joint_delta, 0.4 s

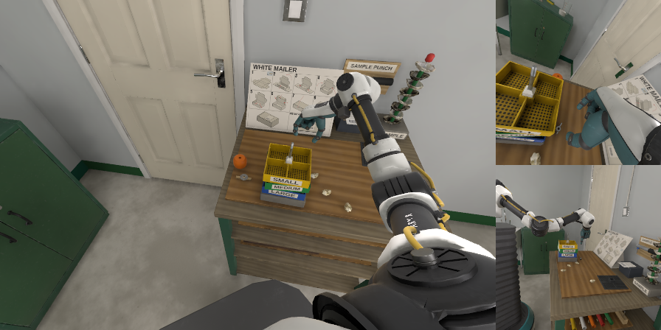R joints 32 46 76 73 -86 -40, 513 -455 178, -2 11 -99, 81 59 5, 33, tips 15 14 124, 16 80 126, 6 44 73, -10 40 65, -21 39 59. Torso joints 445. Base. Head -24 49. Camera 64 -38 694, 60 -26 -76, -41 -91 0

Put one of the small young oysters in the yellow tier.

R311565580478710745505t500496500i499503500m500500501r500500500l500500500 B500500500
